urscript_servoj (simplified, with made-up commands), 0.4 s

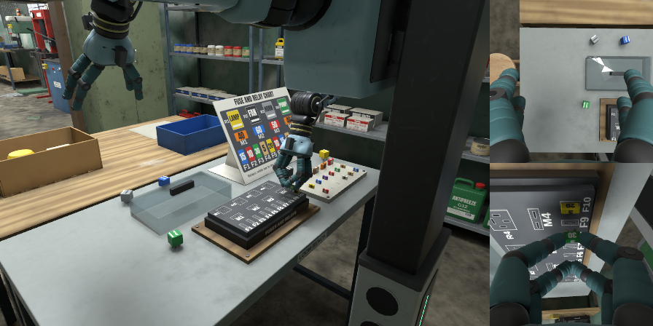R joints 37 54 -94 128 -138 54 79, 220 -73 99, -6 37 -93, -100 -2 5, 12, tips 18 -13 129, 19 15 131, -19 5 127, -19 -5 127. L joints 113 86 -110 136 -108 74 -37, 436 295 368, 45 0 -89, 0 -100 0, 112, tips 19 66 131, 19 -66 131, -19 -66 131, -19 66 131. Torso joints 861. Base. Camera -220 600 491, 62 -69 -38, -74 -67 0
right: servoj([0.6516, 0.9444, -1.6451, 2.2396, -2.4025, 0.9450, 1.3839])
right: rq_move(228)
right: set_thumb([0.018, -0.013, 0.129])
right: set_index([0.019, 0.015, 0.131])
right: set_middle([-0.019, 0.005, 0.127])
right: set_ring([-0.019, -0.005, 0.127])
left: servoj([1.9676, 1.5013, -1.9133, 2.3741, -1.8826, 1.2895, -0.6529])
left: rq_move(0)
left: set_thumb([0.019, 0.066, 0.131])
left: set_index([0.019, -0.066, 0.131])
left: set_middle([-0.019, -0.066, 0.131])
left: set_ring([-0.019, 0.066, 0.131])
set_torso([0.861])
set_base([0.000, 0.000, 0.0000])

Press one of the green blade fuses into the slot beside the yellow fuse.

right: servoj([0.6356, 0.9259, -1.6494, 2.2081, -2.4214, 0.9271, 1.3826])
right: rq_move(255)
right: set_thumb([0.018, 0.015, 0.113])
right: set_index([0.019, -0.029, 0.097])
right: set_middle([-0.019, -0.027, 0.101])
right: set_ring([-0.019, 0.027, 0.101])
left: servoj([1.9674, 1.5021, -1.9134, 2.3740, -1.8824, 1.2885, -0.6537])
set_base([0.000, 0.000, -0.0001])
